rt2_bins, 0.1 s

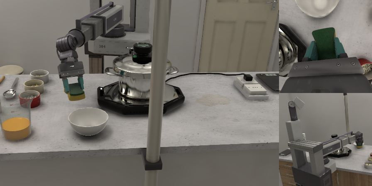R 721 -69 117, 45 25 -86, 48 -88 0, 48. Base. Camera 1983 244 703, -91 -3 -42, -5 100 4

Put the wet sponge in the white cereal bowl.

0 144 137 129 130 127 132 128 128 128 128
